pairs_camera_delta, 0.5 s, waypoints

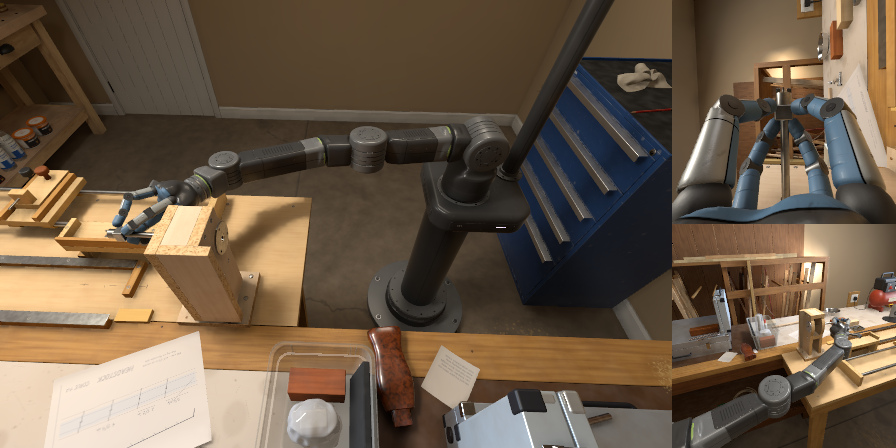R -406 14 636, -57 57 -60, 60 78 18, 22, tips 0 -23 145, 21 1 146, 1 15 145, -14 0 145. Camera 1560, 1 -65 -76

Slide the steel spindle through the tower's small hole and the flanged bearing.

position x=+15 y=+4 z=-3 rotation rx=+0.0 ry=-1.5 rz=-2.1 grip=-15 thumb thumb_x=+0 thumb_y=+18 thumb_z=-9 index index_x=-18 index_y=-12 index_z=-9 middle middle_x=-11 middle_y=-16 middle_z=-9 ring ring_x=+15 ring_y=+3 ring_z=-8
